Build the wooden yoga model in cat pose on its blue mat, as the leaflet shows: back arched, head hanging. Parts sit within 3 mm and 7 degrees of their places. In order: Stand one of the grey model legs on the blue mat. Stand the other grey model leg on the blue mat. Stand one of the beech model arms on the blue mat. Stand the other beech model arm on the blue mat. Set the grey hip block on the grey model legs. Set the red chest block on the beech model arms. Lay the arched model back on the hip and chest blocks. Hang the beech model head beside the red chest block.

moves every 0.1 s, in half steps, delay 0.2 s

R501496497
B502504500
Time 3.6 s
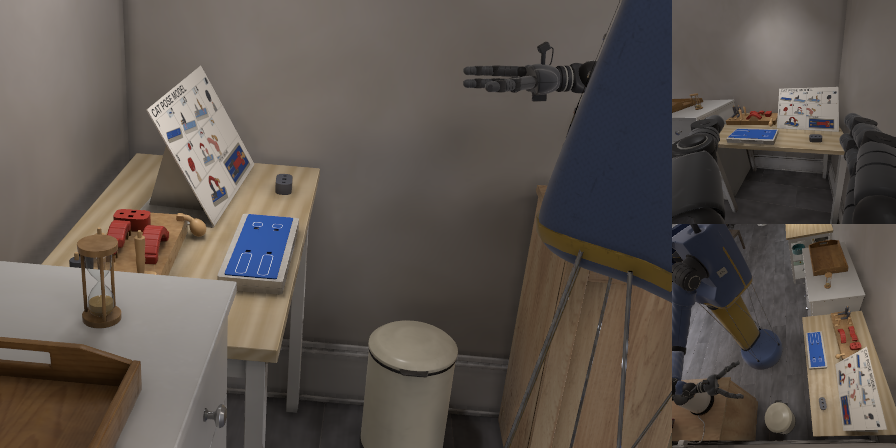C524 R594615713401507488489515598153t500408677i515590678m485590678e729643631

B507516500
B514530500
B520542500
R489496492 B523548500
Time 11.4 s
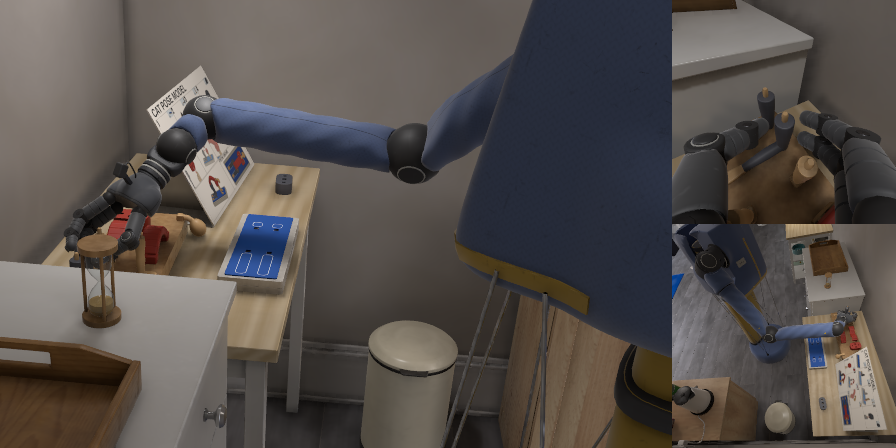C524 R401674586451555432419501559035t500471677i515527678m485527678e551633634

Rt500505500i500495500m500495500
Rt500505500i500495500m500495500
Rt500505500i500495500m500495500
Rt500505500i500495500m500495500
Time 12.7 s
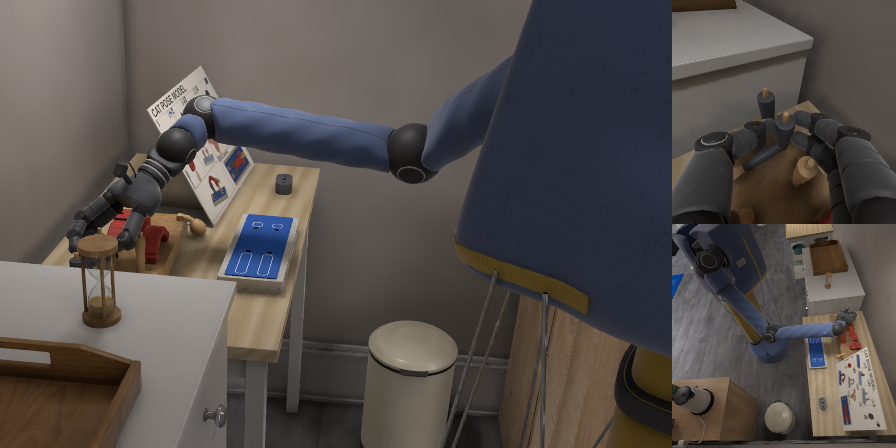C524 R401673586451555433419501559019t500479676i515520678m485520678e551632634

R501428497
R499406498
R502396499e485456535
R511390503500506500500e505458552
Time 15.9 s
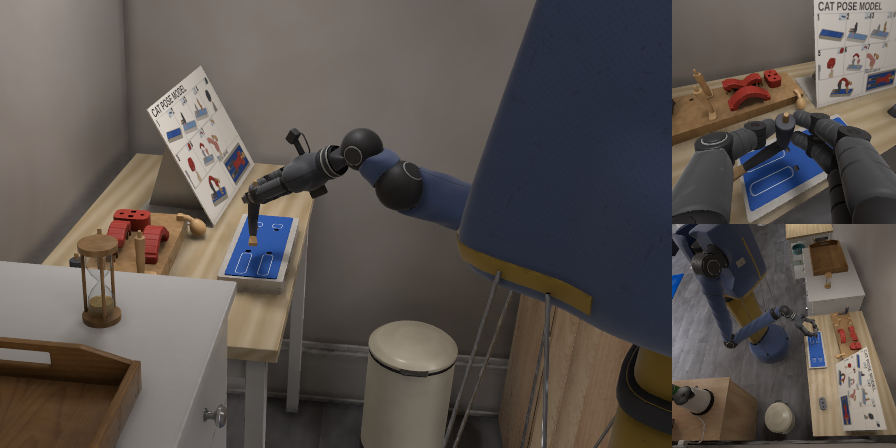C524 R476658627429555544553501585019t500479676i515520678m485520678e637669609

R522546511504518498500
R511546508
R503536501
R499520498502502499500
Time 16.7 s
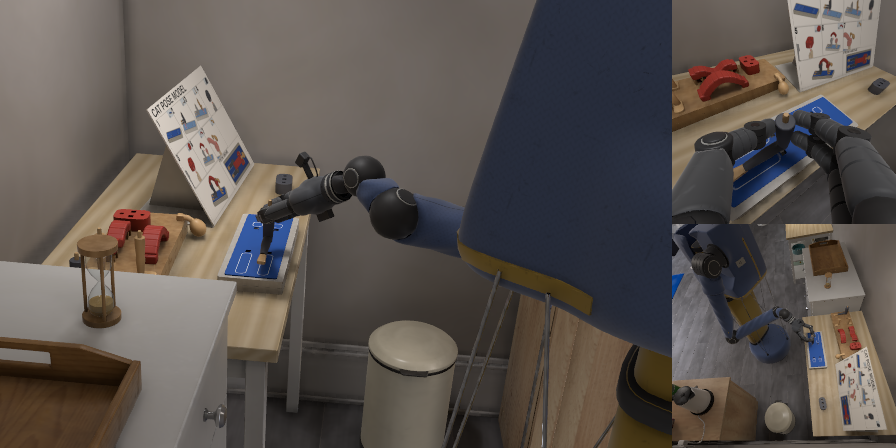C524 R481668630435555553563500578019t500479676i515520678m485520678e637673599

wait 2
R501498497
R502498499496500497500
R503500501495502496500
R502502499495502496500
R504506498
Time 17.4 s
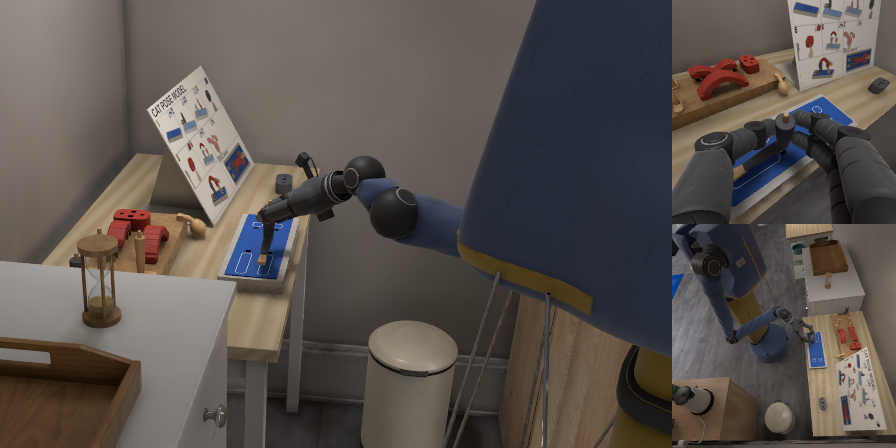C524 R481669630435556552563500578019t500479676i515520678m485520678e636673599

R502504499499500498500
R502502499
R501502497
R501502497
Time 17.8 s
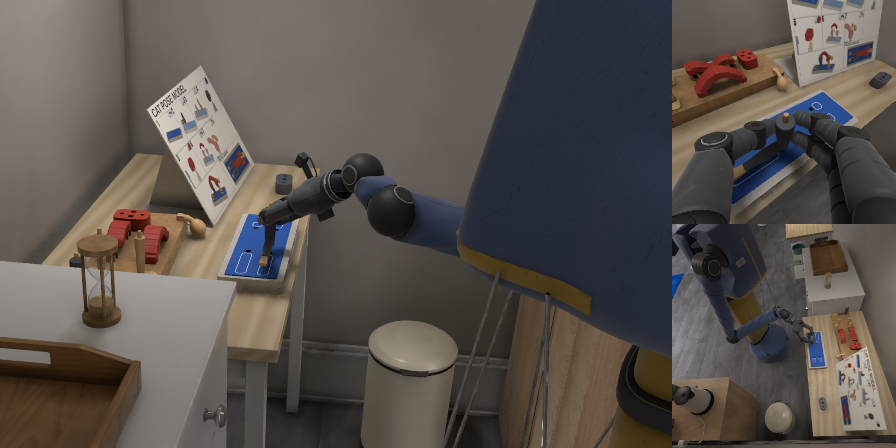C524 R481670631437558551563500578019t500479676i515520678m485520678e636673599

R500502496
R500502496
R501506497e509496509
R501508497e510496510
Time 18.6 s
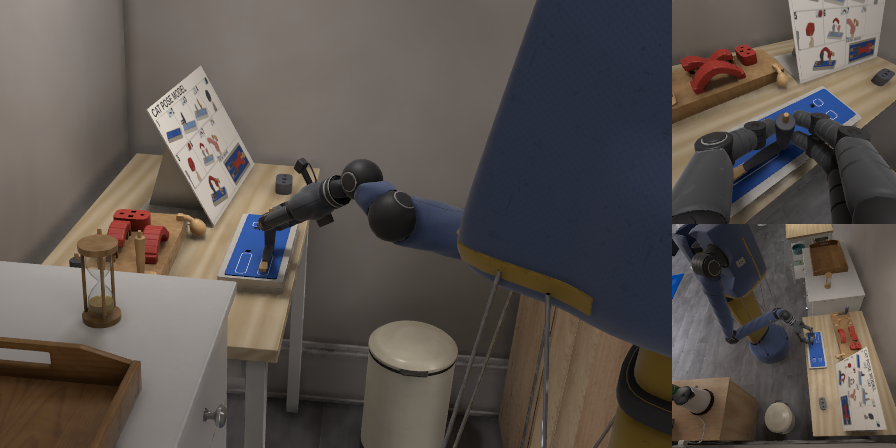C524 R481674631437558551563500577019t500479676i515520678m485520678e638673599

hold
R501496497
hold
hold
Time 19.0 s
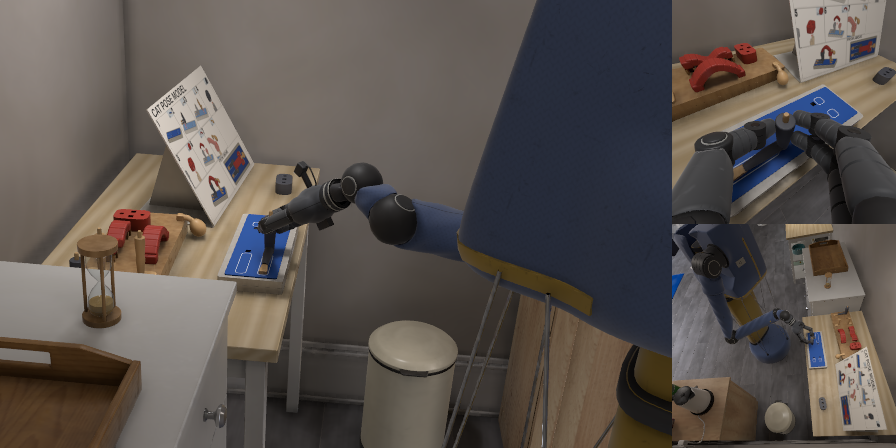C524 R481675631437558551563500578019t500479676i515520678m485520678e639673599

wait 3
Rt500508497i500493498m500493498
Rt500503499i500498499m500498499
Rt500499500i500501500m500501500
Rt500498500i500502500m500502500
Rt500497500i500503500m500503500
Rt500496500i500504500m500504500
Rt500488500i500512500m500512500
Rt500482500i500518500m500518500
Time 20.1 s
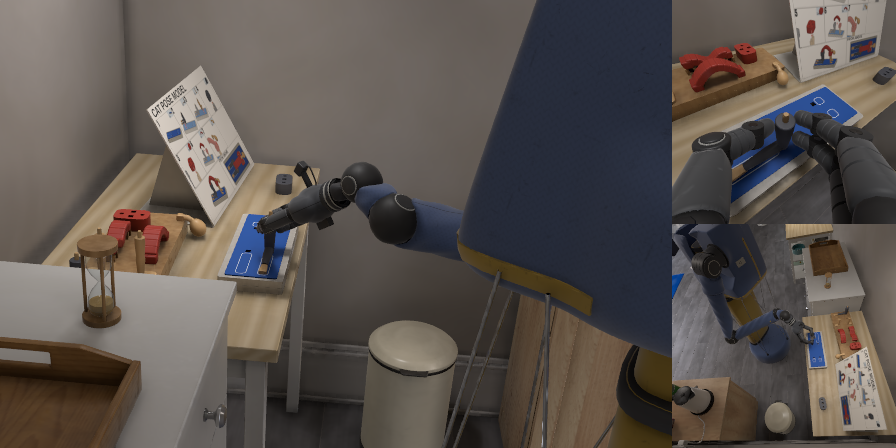C524 R481675631437558551563500578026t500475677i515523678m485523678e639673599

hold
hold
hold
hold
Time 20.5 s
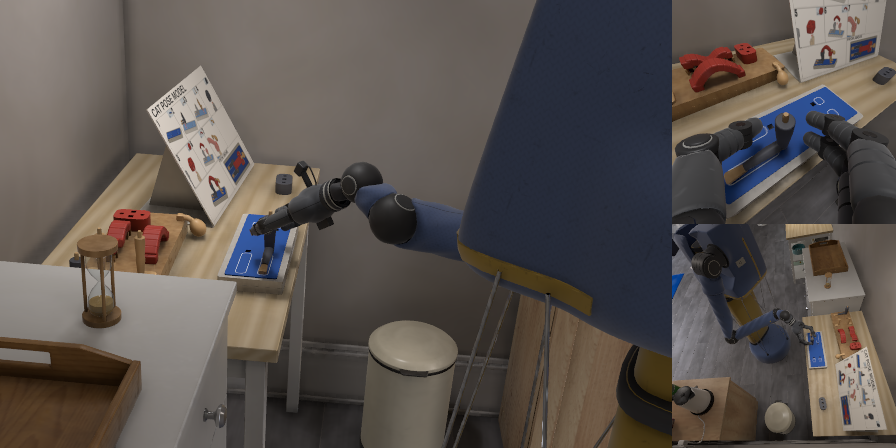C524 R481675631437558551563500578060t500458677i515540678m485540678e639673599

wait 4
R500494496
R503478494
R507460492500498500500
R507444492500490500500
R504440495500482500500e535478552
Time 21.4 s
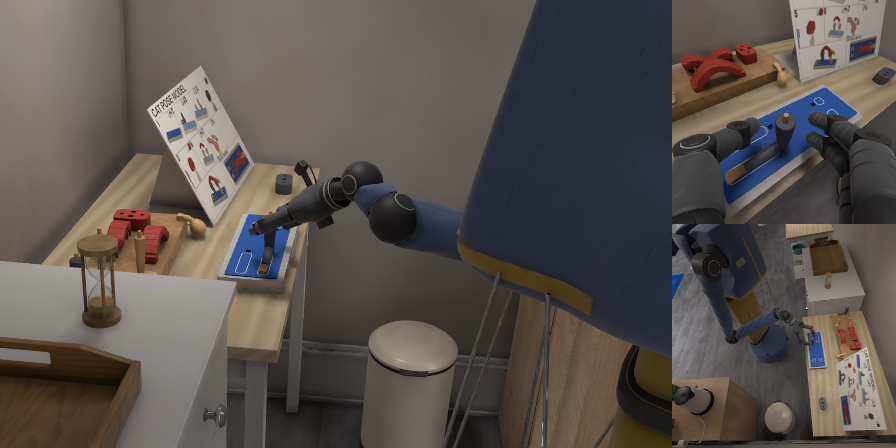C524 R482671630436558551563501578062t500457677i515541678m485541678e638673599

R500450496500480500500e548470567
R494466494500480500500e548470560
R491476491500482500500e545476542
R491476487500482500500e536484521
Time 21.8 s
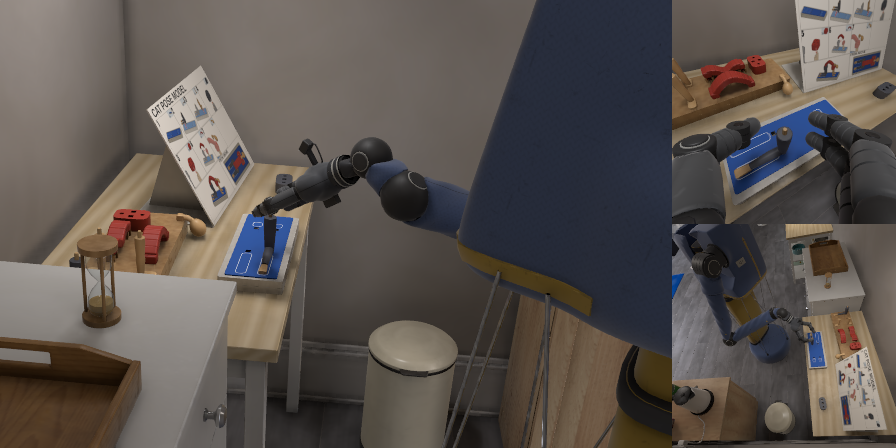C524 R482662630432559544554500584062t500457677i515541678m485541678e644668610

R489480483500480500500e527492508
R481488478500478500500e512496505
R473496476500476500500e494494514
R468500474498476501500e481488533
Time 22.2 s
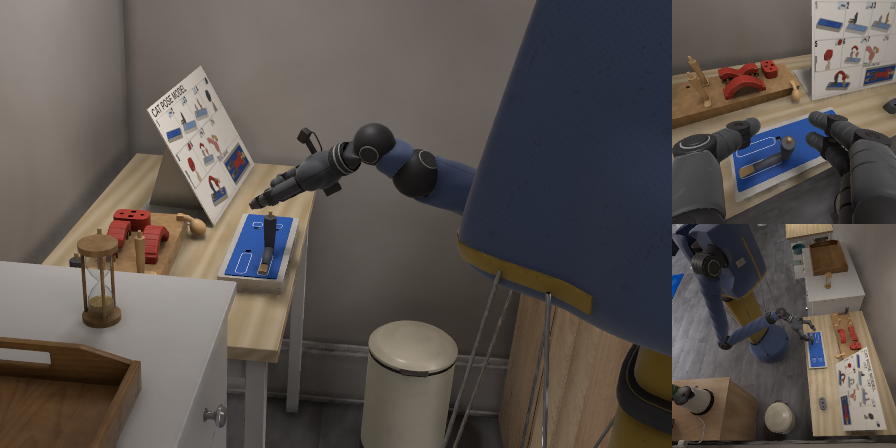C524 R479658628427559534542499591062t500457677i515541678m485541678e647665616

R459502470498470501500e465492532
R450500466497464499500e443500517
R442500459499460498500
R440500460499458498500
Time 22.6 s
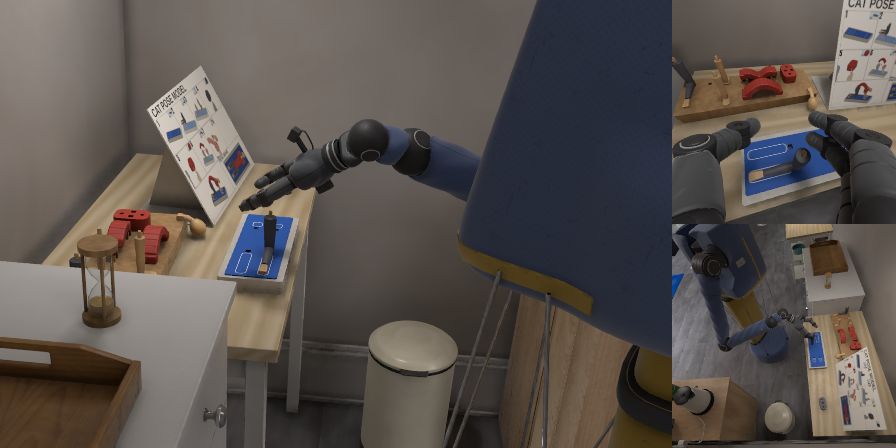C524 R472657623422558522526499596062t500457677i515541678m485541678e640664621

R439500462499458498500
R442498463496458497500
R441498462496458497500
R439496462499458498500
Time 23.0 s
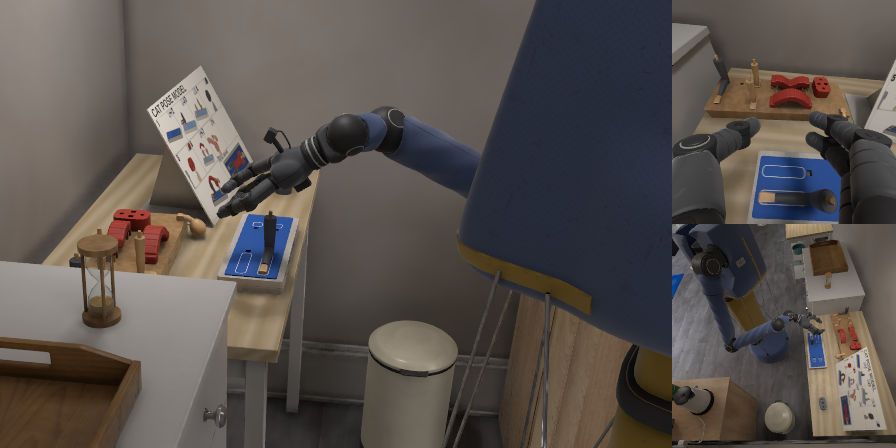C524 R457658614419558497495499600062t500457677i515541678m485541678e626661628

R438498461499458498500
R438496461499458498500
R437496459499460498500
R437496459499460498500e404454540
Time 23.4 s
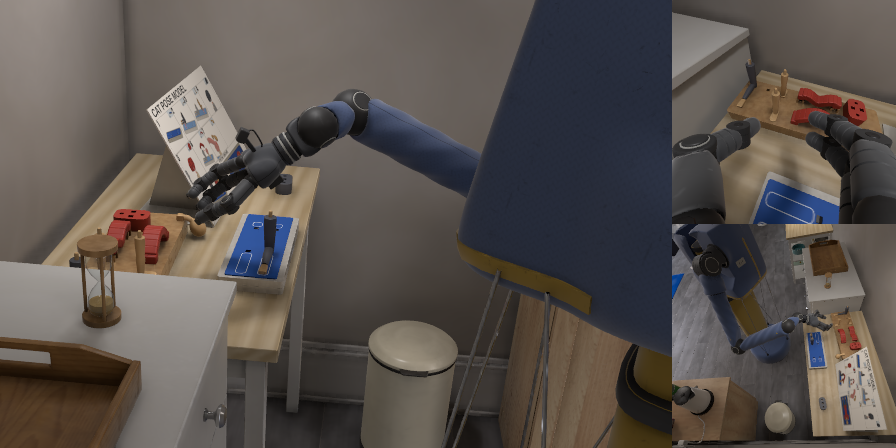C524 R446658607423559477471499596062t500457677i515541678m485541678e608655636

R438498461501460497500e403448543
R439496462501460497500e398448530
R438496461499460498500
R438496461499460498500e391440518
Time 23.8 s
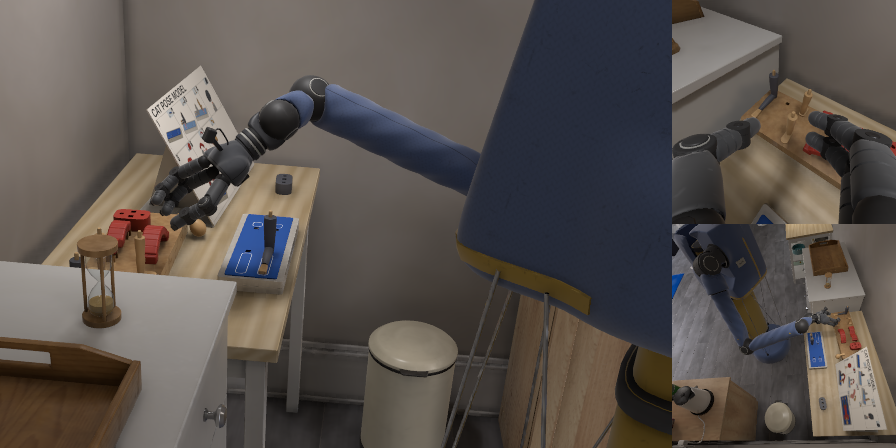C524 R433658599433560456445499584062t500457677i515541678m485541678e588646643

R437496459500460500500e389422530
R437494463502462499500e387418522
R437496463502462499500
R438496461502462499500
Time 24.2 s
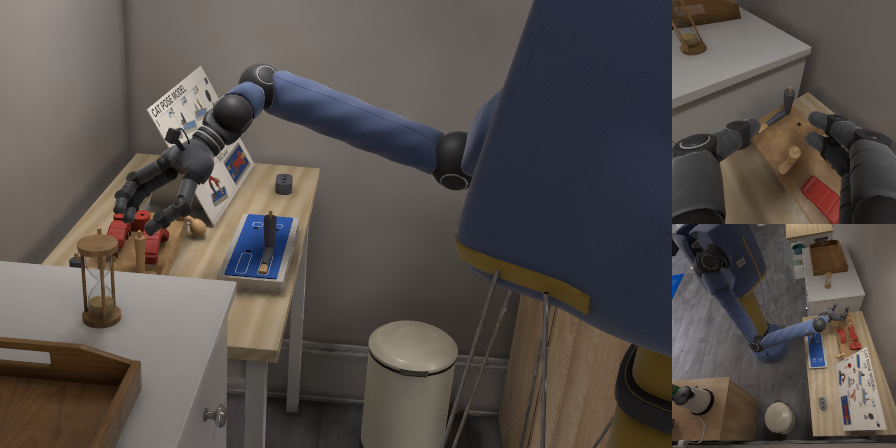C524 R420658590448560439424500564062t500457677i515541678m485541678e566632647

R437496459502462499500
R440496460502462499500
R445496461502466499500e371396463
R456498469502470499500e385390464
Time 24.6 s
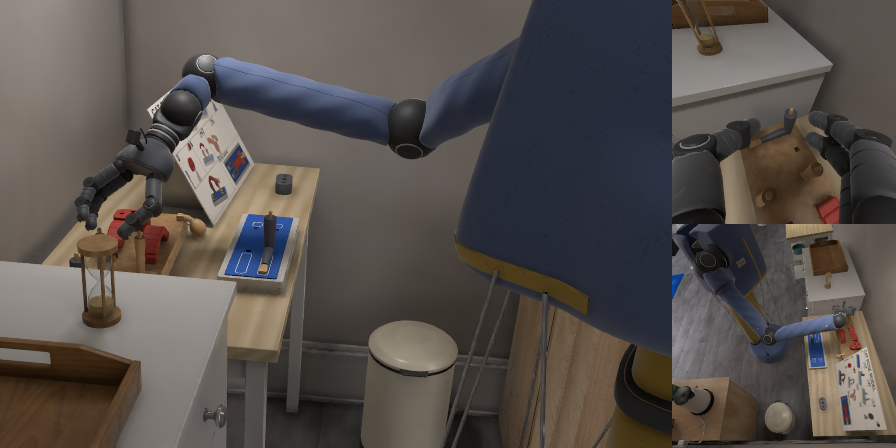C524 R407658583467560427409500541062t500457677i515541678m485541678e539616641

R472504481502478499500e411406470
R487510493502486499500e440434478
R499510498504492498500
hold
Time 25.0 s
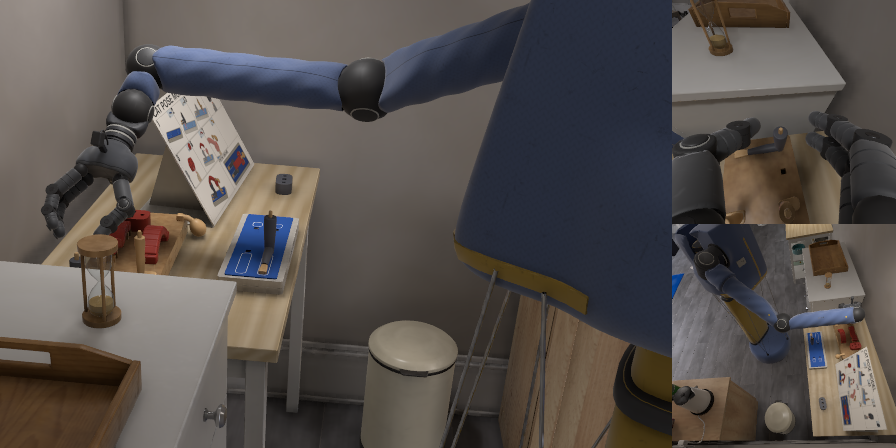C524 R399659578483560422402500522062t500457677i515541678m485541678e522598636

hold
hold
hold
hold
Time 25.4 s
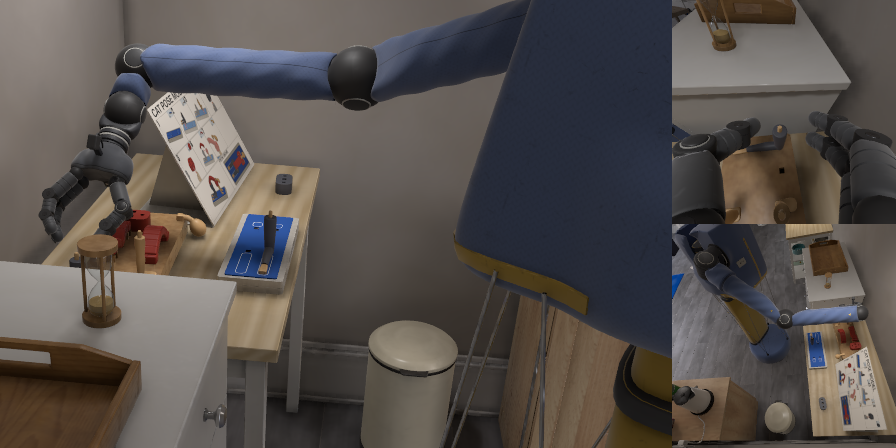C524 R399660578485560422402501519062t500457677i515541678m485541678e520597635

hold
hold
hold
R504498498
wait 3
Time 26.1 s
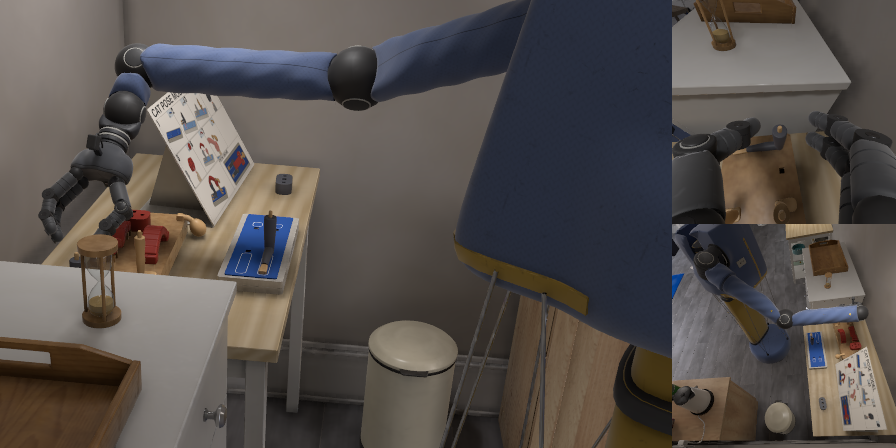C524 R400660578485561422402501520062t500457677i515541678m485541678e521597635

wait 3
R502514492t500505500i500495500m500495500e494494494
R504532486e494492497
R503544485t500505500i500495500m500495500e491490496
R502542487t500505500i500495500m500495500e489492492
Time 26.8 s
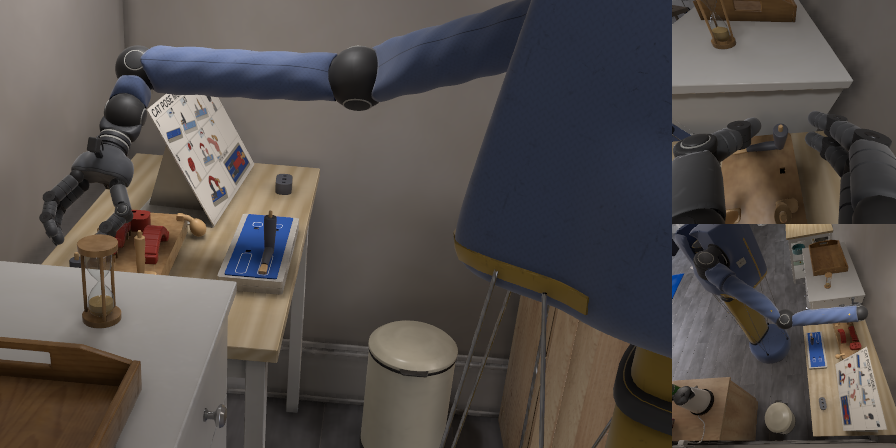C524 R400663577485561422402501519056t500460677i515538678m485538678e521597635

R502538487t500505500i500495500m500495500e486492491
R502532487t500505500i500495500m500495500e486490494
R501526490t500505500i500495500m500495500e486490494
R501522493t500505500i500495500m500495500e486492491
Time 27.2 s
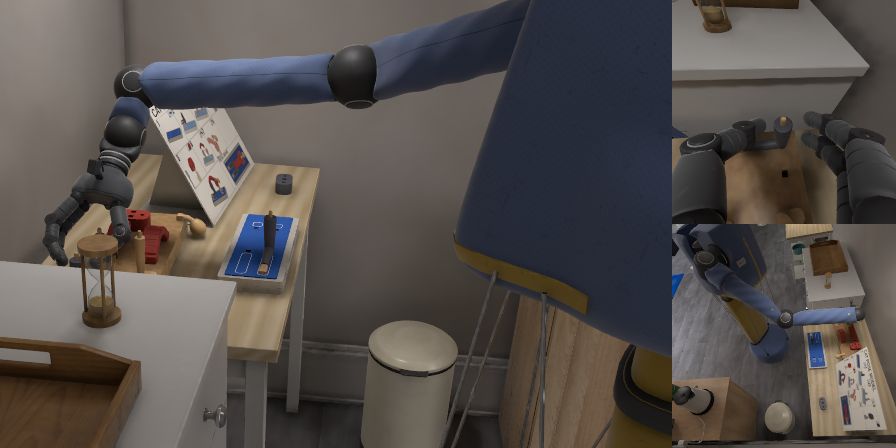C524 R400672574485560422402501519045t500466677i515533678m485533678e520596635

R502512495t500505500i500495500m500495500
Rt500505500i500495500m500495500
Rt500505500i500495500m500495500
Rt500505500i500495500m500495500
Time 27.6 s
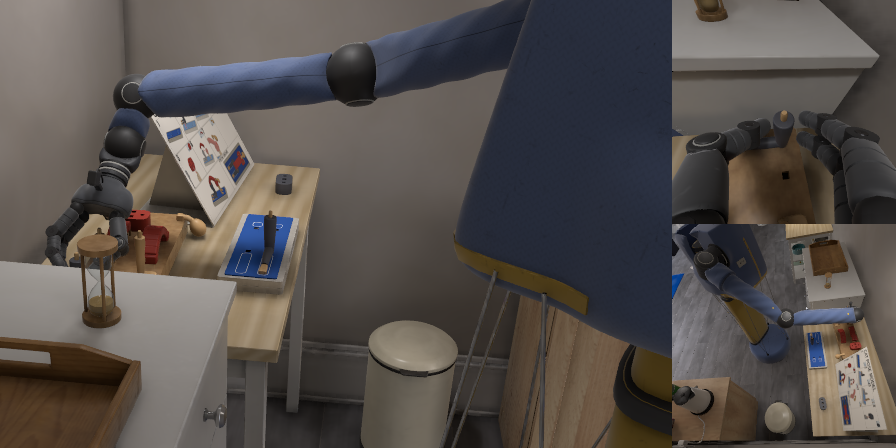C524 R400675574485561422402501519033t500472677i515527678m485527678e520595636

Rt500505500i500495500m500495500
Rt500505500i500495500m500495500
Rt500505500i500495500m500495500
Rt500500499i500500499m500495500
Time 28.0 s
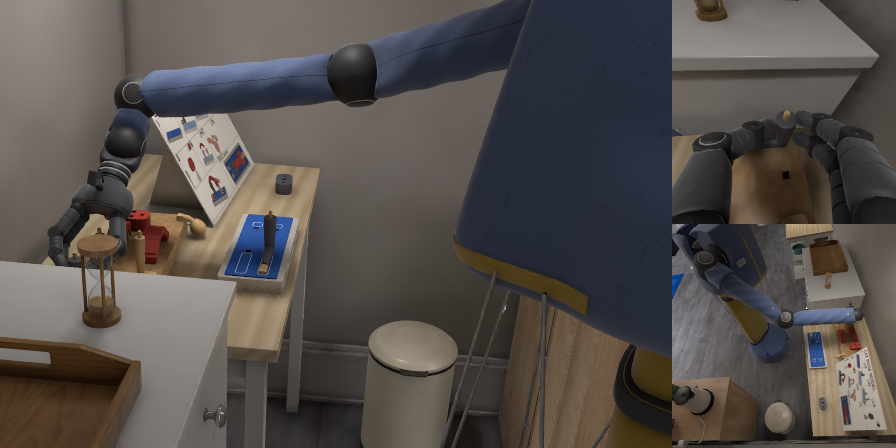C524 R400675574485561422402501520022t500478677i515522678m485521678e520595636

Rt500505498i500497499m500498499
Rt500510497i500494498m500495498
Rt500514495i500491497m500493497
Rt500512496m500492497
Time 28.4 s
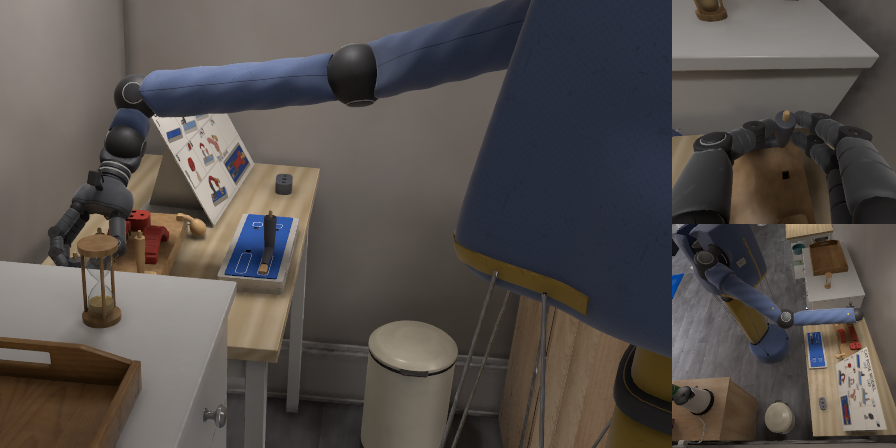C524 R400675574485561422402501520020t500479677i515521678m485520678e520595636

R503494496i500490497m500491497
R503482496
R503468496
R503444496500508500500
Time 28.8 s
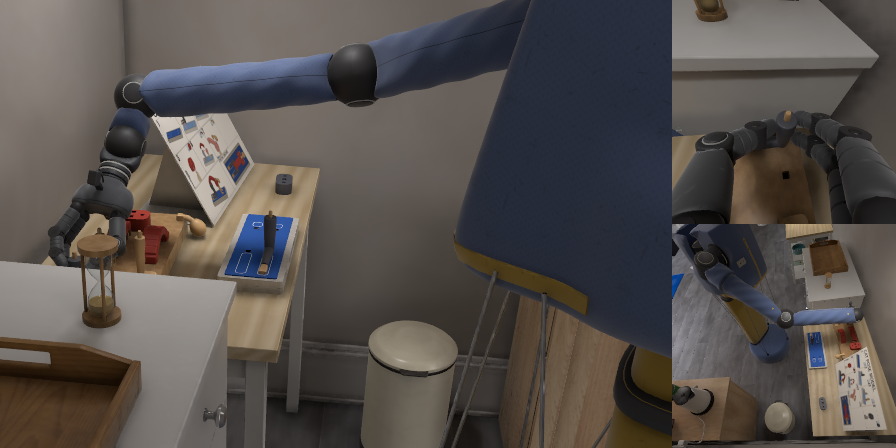C524 R400673574485561422402501520019t500480676i515521678m485520678e520595636

R503424496500518500500
R506402499500530500500
R506392499500536500500
R514396504500538500500
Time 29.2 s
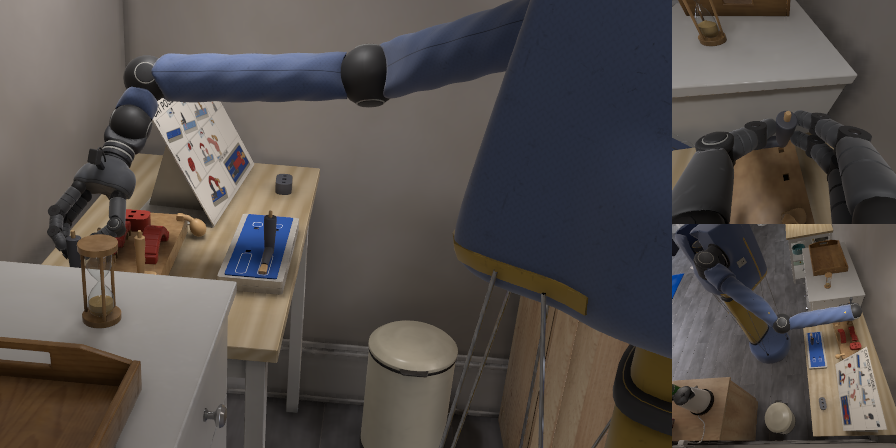C524 R400657574473561426406501535019t500480676i515521678m485520678e530599645

R520412507498538501500e573530547
R534438520498540501500
R548460535498540501500
R567488548498538501500
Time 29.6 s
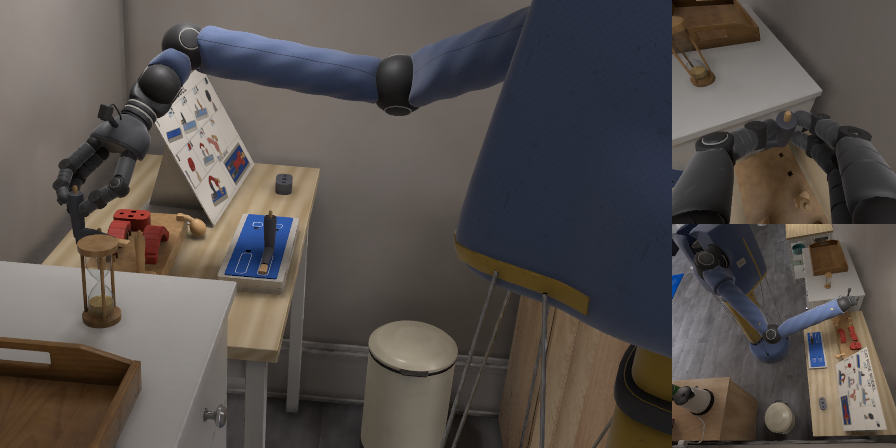C524 R404642577456562435418500557019t500480676i515521678m485520678e546605656

R578508556499538503500
R582522560499538503500
R584528564498538501500e632544531
R584532564498538501500e631534527
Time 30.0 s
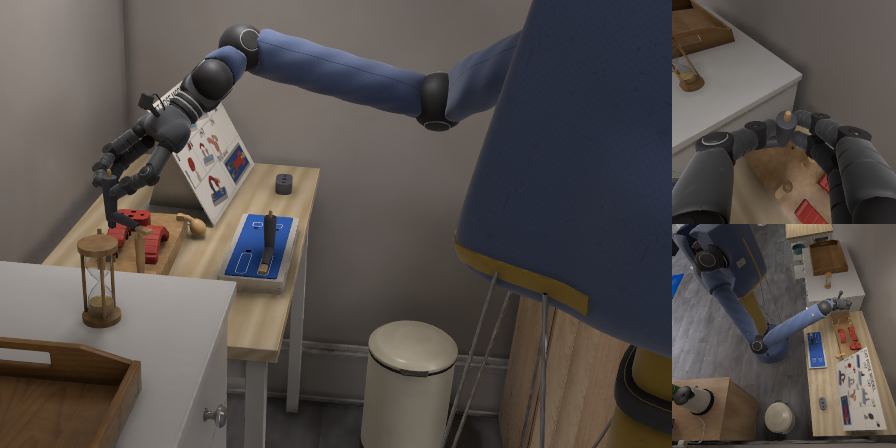C524 R421642591437561452439500580019t500480676i515521678m485520678e571616664

R585532565500538500500
R587532565500538500500
R584528564501538502500
R583530562501538502500
